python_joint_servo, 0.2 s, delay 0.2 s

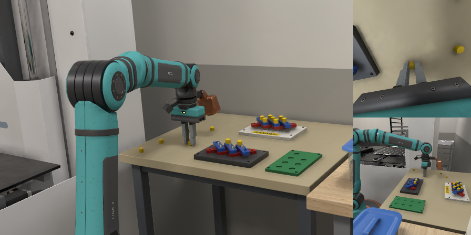R joints -26 6 97 0 76 14, 652 287 16, 0 0 -100, -21 98 0, 15. Camera -495 -1001 549, 63 74 -25, 74 -66 -8
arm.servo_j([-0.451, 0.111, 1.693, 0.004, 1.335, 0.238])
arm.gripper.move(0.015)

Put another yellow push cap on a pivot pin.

arm.servo_j([-0.447, 0.105, 1.663, 0.003, 1.372, 0.234])
arm.gripper.move(0.000)
